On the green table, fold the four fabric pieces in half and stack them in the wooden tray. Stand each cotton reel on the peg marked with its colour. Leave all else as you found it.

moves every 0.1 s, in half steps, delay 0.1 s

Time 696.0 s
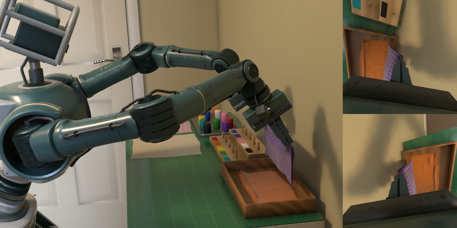C515 R573603547553585506416553492002e491567492 L568603600552585506585448508002e479557642

R520514504 L520514504
R518518502500502497500 L518516502500500497500
R515520502 L515520502e505508490
R513522502 L514522503
R511524500 L511522500
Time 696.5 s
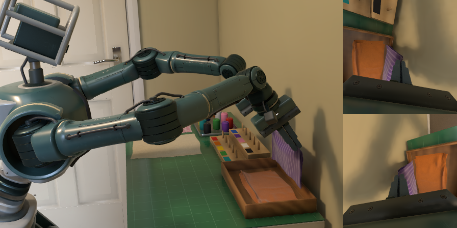C515 R578607548554584505416554492002e493569495 L573607601554584506584446508002e481561639

R508524500 L508524500
R504514499 L504516502501500499500
hold
hold
R500500500
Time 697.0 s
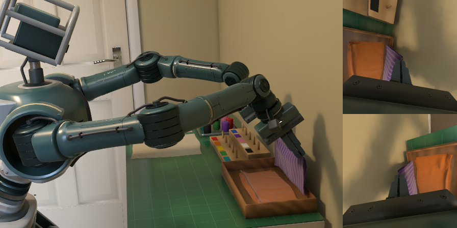C515 R579611548554584506416554492002e493571495 L574611601554584506584446507002e481563638

hold
hold
hold
hold
hold
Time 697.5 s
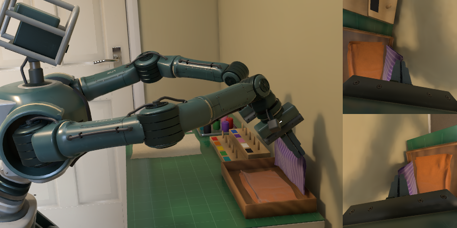C515 R579611548554584506416554492002e493571495 L574611601554584506584446508002e481563638

hold
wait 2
R500508500 L500508500
R499516499 L499516499
R499520499 L497520500
R497518500 L497518500
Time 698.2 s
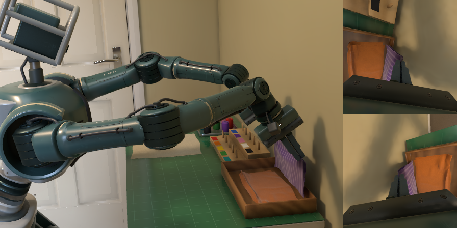C515 R579614548554584505416554492002e493572495 L574614601554584506584446508002e481564639

R496516498 L496518501
R496516498 L494516500
R490516498 L490516498
R485516498 L486516499499500501500
R482514498500500503500 L480514499500500503500
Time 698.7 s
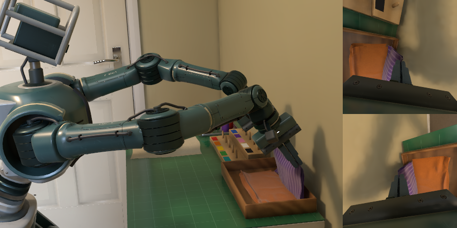C515 R577619547554584505416554492002e493574493 L572618600554584505584446508002e481565641

R478516496 L476514498500500503500
R478518496500500503500 L478516496500498503500
R479518498 L479518498500500503500e497490506
R480518496500500503500 L479520498500500503500e495490507
R479520498500500503500 L479520498500500503500e498500510
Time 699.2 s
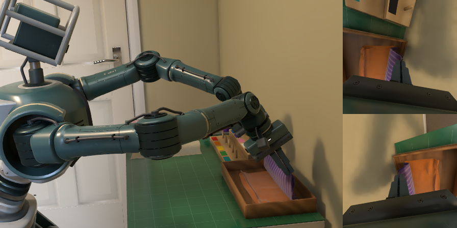C515 R571623547552585506415552492002e491575489 L566623600552585506585448508002e480563644

R479520498498500504500e495500488 L479520498500500503500
R480520496498500504500e495500488 L479520498498500504500
R480518496500500503500e496502490 L479520498500500506500
R479522498500500506500e495506488 L479522498
R479520498e495506488 L479520498500500503500
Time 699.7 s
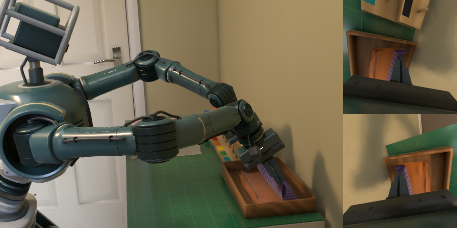C515 R566629546549587505414550492002e490576486 L560628599549587505587451508002e480563647

R478520496498500504500e495506488 L479520498500500506500
R480520496500500506500e497502494 L479520498500500506500
R480520496500500506500e497502494 L480520496500500506500
R479518498498500504500 L479518498498500504500
R479520498498500504500 L479518498498500504500
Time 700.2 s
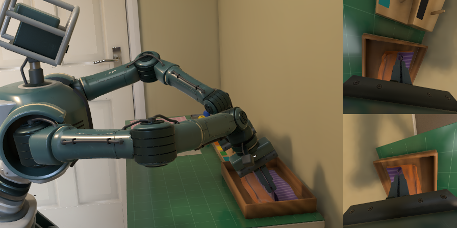C515 R559635545545589505411545492002e489577484 L554634598545589505589455508002e480564649

R480518496500500506500 L480518496500500506500
R480518496 L480518496
R480516496500500503500 L480516496498500504500
R482514498500500506500 L482514498498500504500
R489510500 L489510500500500503500
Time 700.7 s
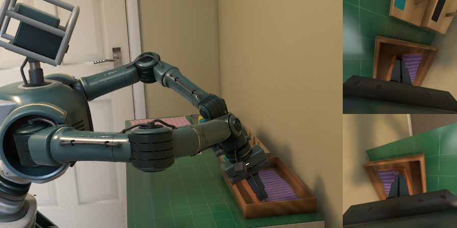C515 R554639545541591505409541491002e488579481 L548639598541591504591459509002e480565650

R497504500
hold
hold
R500500500500500500520 L500498500500500500520
R497498500 L497498500
hold
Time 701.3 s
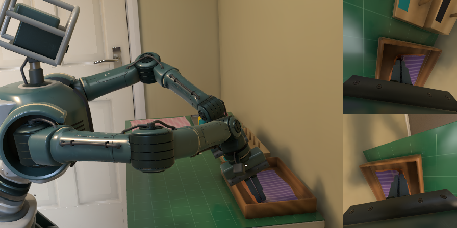C515 R553640545540591505409541492011e488579481 L548639598540591504591459509009e480565650

R496498498 L497498500
R494496500 L494496500
R494492500 L493492498
R493486498500500503500 L493488498500500503500
R490484498 L490484498
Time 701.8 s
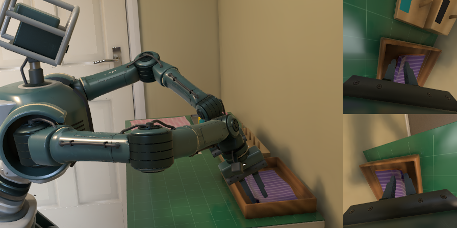C515 R552638544540592505409540492022e488578480 L546638598540591504591460509022e479564651

R489480500500500503500 L490480498500500506500
R489478500498500504500 L490478498
R489474500498500507500 L489474500500500506500e493480501
R484468501498500507500 L484468501498500507500
R482462501500500508500 L482462501500500508500
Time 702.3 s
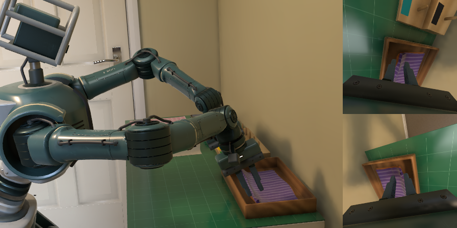C515 R549632544536593504407536492022e487575480 L543632597536593504593464509022e478560652

R479462501498500510500 L479462501498500510500
R479468501498500510500 L477468502498500510500
R476478503498500510500 L476476503498500510500
R474490507498500510500 L476490506498500510500
R471498513500500508500 L471498510500500508500
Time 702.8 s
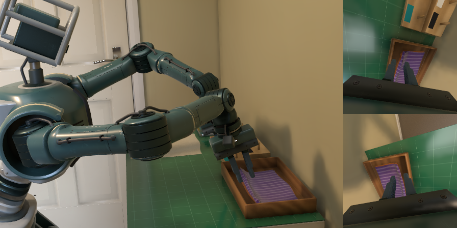C515 R542624545528596503404528491022e487571480 L537623598527596502596473509022e476557655

R468502518500500508500 L468500518500500508500
R465500524498500510500 L464500525500498508500
R460500534498500510500 L460502534498500510500e482490533
R459502541500500508500 L459502541498500510500
R457502548500500508500 L457502548500500508500
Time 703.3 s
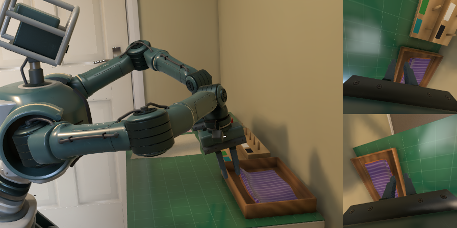C515 R533624552519598502402519491022e489570485 L527623605519598502598481509022e471555664

R454502553500500508500 L454502553500500508500
R449502560498500510500e515490543 L449502560498500510500
R446504566498500510500e516488553 L446502566498500510500
R445504570500500508500 L445504570500500508500
R442504575500500508500 L442504575500500508500
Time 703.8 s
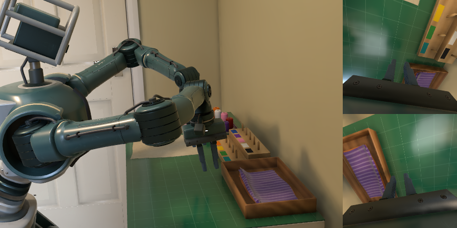C515 R519624569511599501401511491022e493568497 L514624622512599501599488510022e460556681

R439504581498500507500 L439504578500500508500e435508562
R443504577498500507500 L442504575500500508500
R466502545 L464504547
R488502514 L489502515500500503500
hold
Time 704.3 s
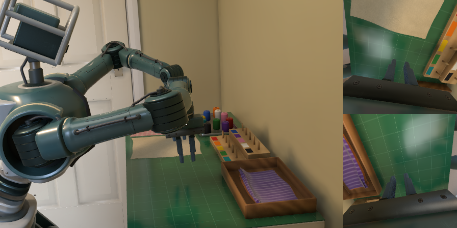C515 R507625586506600500401506491022e496568511 L501625639506600500599494509022e447559693

hold
hold
B500502500
B500506500
B500511500
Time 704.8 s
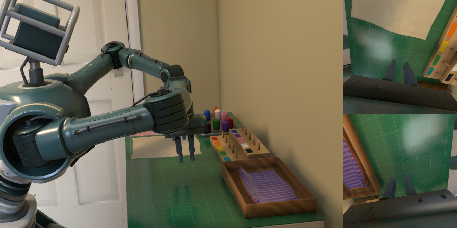C515 R506625586506600500401506491022e496568512 L501625639505600500599495509022e447559694

B500515500
B500518501
B500521501
B500525500
B500528500
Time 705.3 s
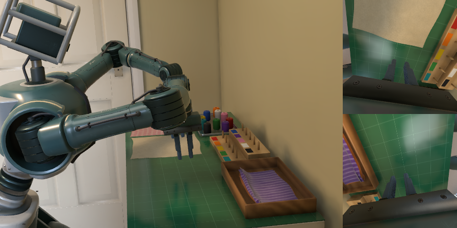C515 R505625595506600500401506491022e495568520 L500625648505600500599495510022e446559702

B500530501
B500533501
B500535501
B500536501
B500536501
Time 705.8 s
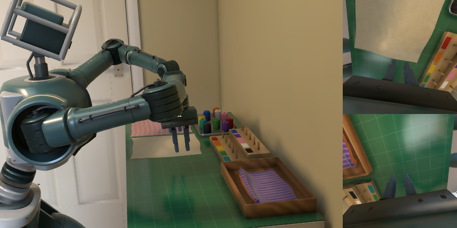C515 R503625614506600500401506490022e492568542 L498625667505600500599495510022e443559723

B500537500
B500537500
B500536501
B500536501
B500535501
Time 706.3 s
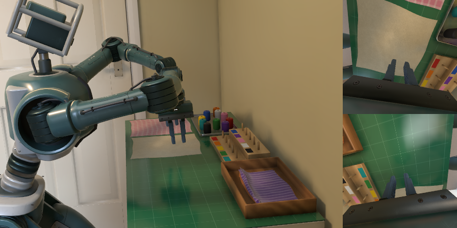C515 R501625635506600500401506490022e490568562 L495625688505600500599495510022e440559744

B500532501
B500530501
B500528500
B500524500
B500521500
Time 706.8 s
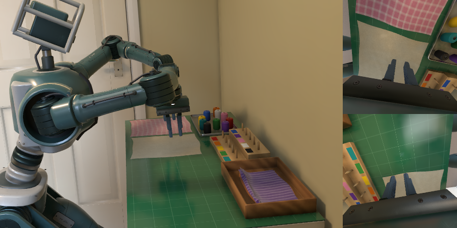C515 R498625652506600500401506490022e488568578 L493625705505600500599495510022e438559760

B500518501
B500514501
B501510500
B501506500
hold
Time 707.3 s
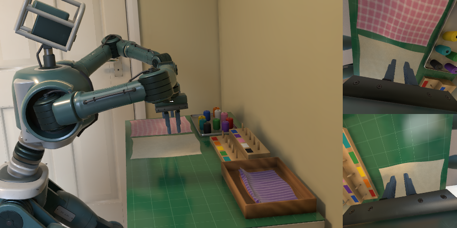C515 R498625660506600500401506490022e488568585 L492625713505600500599495511022e437559767

hold
hold
hold
hold
R486512499500502503522 L492512500500502503522
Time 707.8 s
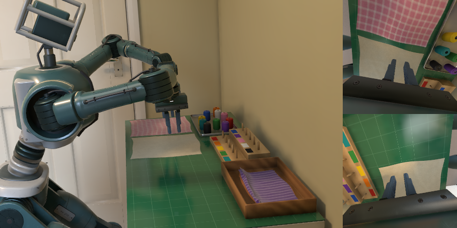C515 R498625660506600500401506490022e488568586 L492625714505600500599495511022e437559767

R473524500500504506500 L482524501500506506500
R472528499500506506500 L480528502
R472528499498506504500 L482528501500504503500
R477528499500504503500 L486528499500506503500
R482526501500502503500 L489526500498504504500
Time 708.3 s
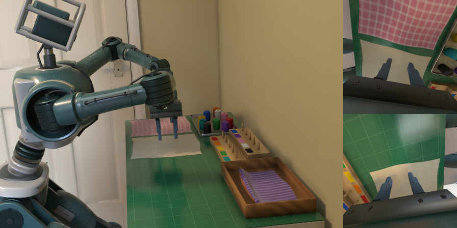C515 R490633661502600500400501494044e488571586 L487632714502600500600498506044e437562769

R486524499500502503500 L490526501500502503500
R492524500 L493526501501502501500
R497526500500502500500 L497524500
R500526500 L499524499
R500526500 L500526500
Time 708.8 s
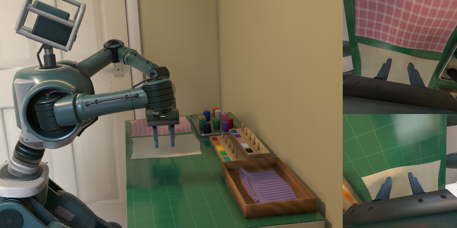C515 R488639661500600500400500496044e489574586 L486638714500600500600500505044e438565769

R500524500 L500524500e506502497
R500520500 L500522500
R500518500 L500516500
R500514500 L500514500
R500510500 L500510500
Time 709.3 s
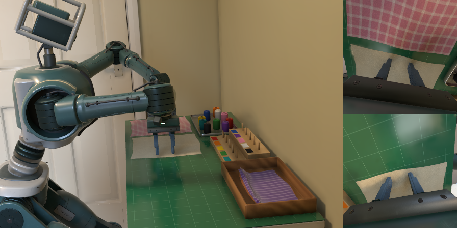C515 R488645660500600500400500496044e489578587 L486645714500600500600500505044e439566768

R500508500 L500508500
R500506500
R500504500 L500504500
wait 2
R500504500500500500492 L500504500499500501492
hold
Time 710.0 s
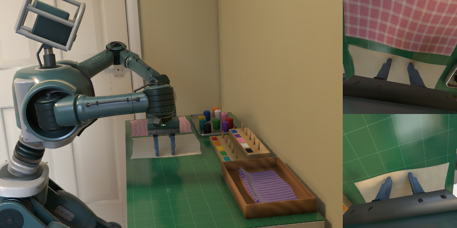C515 R488646660500600500400500496044e489578587 L486645714500600500600500505044e440567768

R500504500500500500492
R500504500500500500492 L499504501500500500492
hold
R500504500500500500492 L499504501500500503492
hold
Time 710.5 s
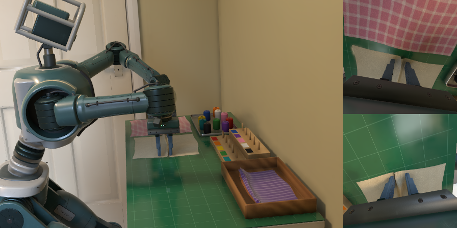C515 R488646660500600500400500496021e489578587 L486645714500600500600500505021e440567769

R501504499500500500492 L500504500500500500492
hold
R500504500500500500494 L497504500500500500495
hold
R500504500500500500497 L499504501500500503497
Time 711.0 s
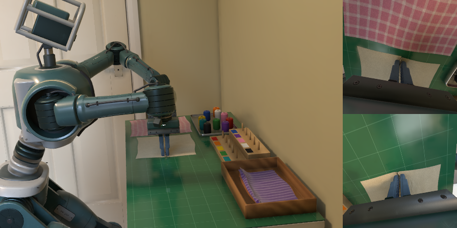C515 R488646660500600500400500496005e489579587 L486645714501600500600499505006e440567769

hold
L500504500500500500500
hold
R500504500500500500497 L499504501500500500497
hold
hold
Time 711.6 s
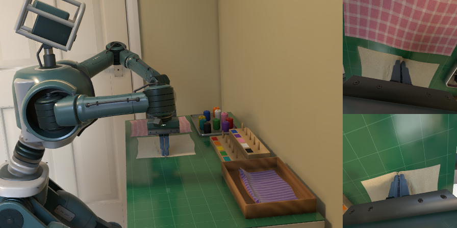C515 R488646661500600500400500496002e489578587 L486645714501600500600499505002e440567769

R500484500 L500484500
R500464500 L500464500
R500452500 L500454500
R499454499 L500454500
R501456499 L501456501e490478498
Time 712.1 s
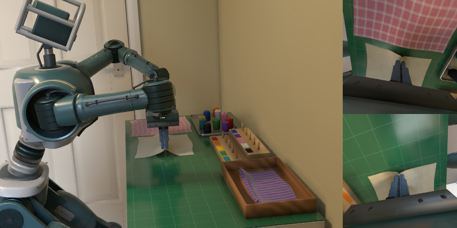C515 R488637661500600500400500496002e489574586 L486636714500600500600500504002e437564769

R501458499 L501458501
R500458500 L500458500
R500460500 L500460500
R500460500 L500462500
R500462500 L500462500
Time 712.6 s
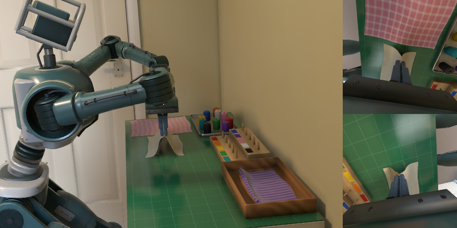C515 R488625660500600500400500496002e488569585 L486625714500600500600500505002e435560769

R501464499 L501464499
R503466494 L504466496
R506466489499498499500 L506466489
R511466485500498497500e492476486 L508466485500498497500e505478487
R512468481500498497500 L509468481500498494500
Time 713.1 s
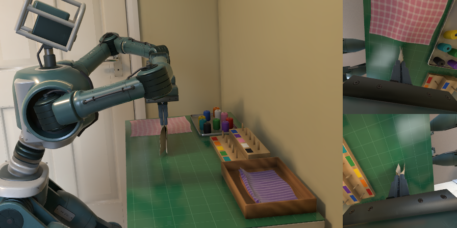C515 R490615658501600500400501495002e486563583 L487615712501600500600499505002e435555767

R515468478500498494500 L512468478500498494500
R517470474500498494500 L514470474502498496500
R521470470500498494500 L517470471502498496500
R521472467500498494500 L517470468500498494500
R523472466500498494500 L518472467499496493500
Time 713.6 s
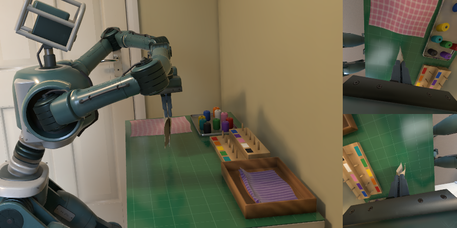C515 R495607651506600501400506493002e484560576 L491606704506600501600494507002e439550762

R524472464500496494500 L519474464499496493500
R523476466499496493500 L517476465502498493500e515476472
R514486479 L511486479
hold
R501500501
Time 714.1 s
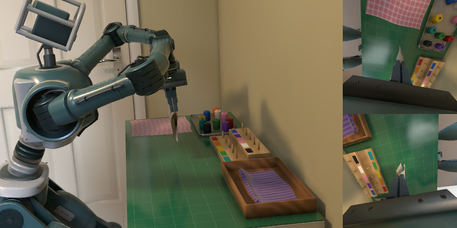C515 R499602644510599501401510491002e482558570 L494601697510599501599490509002e442546756

hold
hold
L500500500
hold
hold
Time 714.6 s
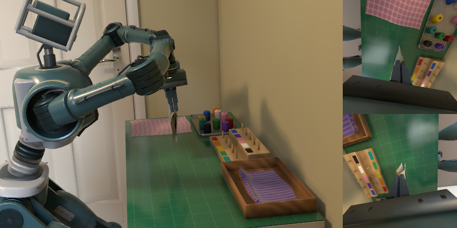C515 R499602644510599501401510491002e482558571 L494602697510599501599490509002e442546756

hold
hold
B500498500
B500495500
B500490500
B500486500
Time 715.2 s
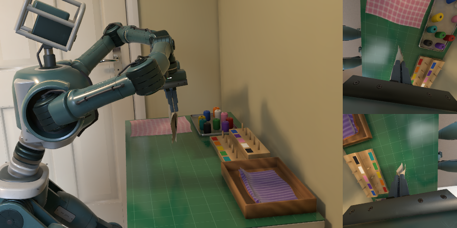C515 R499602643510599500401510491002e482558570 L494602696510599501599490509002e442546755

B500482500
B500479500
B499475500
B499472500
B500469500
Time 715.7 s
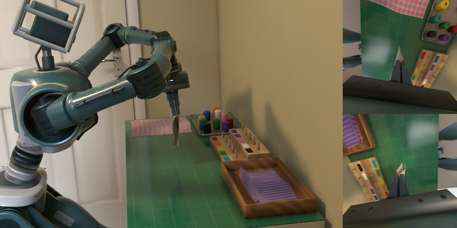C515 R500602630510599501401510491002e484558556 L496602683510599501599490509002e444546742

B500467500
B500466500
B499465501
B499463501
B500463500
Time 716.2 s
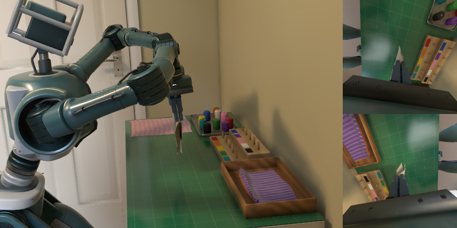C515 R503602610510599501401510491002e486558537 L498602664510599501599490509002e446546723

B500463500
B500464500
B499465500
B499466500
B500468500
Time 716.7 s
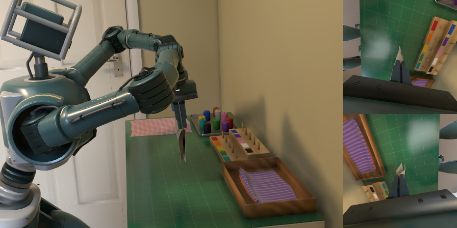C515 R505602591510599501401510491002e488558517 L500602644510599501599490509002e448546703

B500472500
B500475500
B500478500
B500481500
B499484500
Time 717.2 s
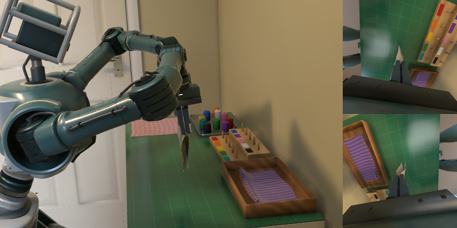C515 R507602577510599501401510491002e490558504 L502602630510599501599490509002e450546689

B499489500
B500493500
hold
hold
hold
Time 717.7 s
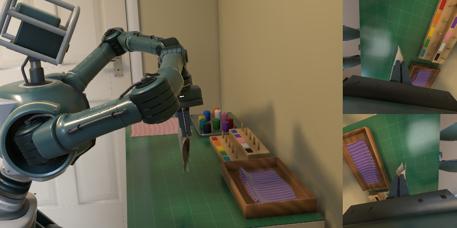C515 R507602574510599501401510491002e490558500 L502602627510599501599490509002e451546686

hold
hold
hold
hold
hold
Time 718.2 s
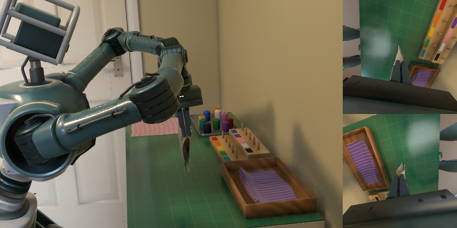C515 R507602574510599501401510491002e490558500 L502602627510599501599490509002e451546686

hold
hold
hold
hold
R518498478500500497500 L518498478502500496500
R539496456502500493500 L537496458500500492500
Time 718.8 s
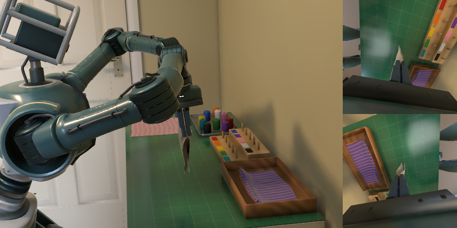C515 R508602573511599501401511490002e490558499 L503601626511599501599489509002e452546684

R545498448502500490500 L545496448500500492500
R543498452502500490500 L546496452502500490500
R544496457500500492500 L544498457502500490500e529490455
R546498455499500490500 L544498457499500490500e526492457
R546498458500500489500 L546498461500500489500e524496459
